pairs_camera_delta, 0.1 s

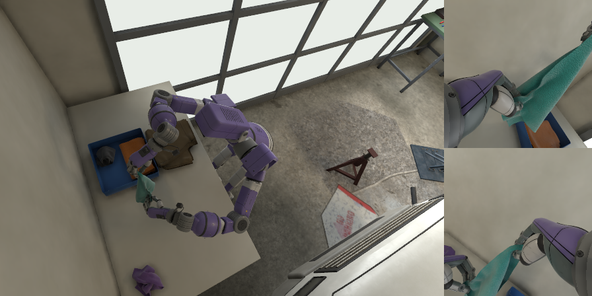R -353 108 1052, -37 67 64, -68 27 -68, 0, tips 16 44 122, 22 55 125, 4 54 125, -13 51 122. L -342 236 1202, -43 -59 68, 90 -31 31, 0, tips 16 -45 122, 22 -56 125, 5 -53 124, -13 -51 121. Base. Camera 1469, 15 -46 -87

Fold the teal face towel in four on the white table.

R: position x=-6 y=-3 z=+6 rotation rx=+0.0 ry=-1.1 rz=-1.1 thumb thumb_x=+2 thumb_y=+18 thumb_z=-8 index index_x=-2 index_y=-14 index_z=-6 middle middle_x=+0 middle_y=-4 middle_z=-2 ring ring_x=+0 ring_y=+0 ring_z=+0 | L: position x=+10 y=+1 z=-12 rotation rx=-3.9 ry=-0.8 rz=-2.5 thumb thumb_x=+2 thumb_y=-17 thumb_z=-8 index index_x=-1 index_y=+13 index_z=-5 middle middle_x=+0 middle_y=+3 middle_z=-1 ring ring_x=+0 ring_y=-1 ring_z=+0 | base forward=+0 left=+0 turn_left=+0.0
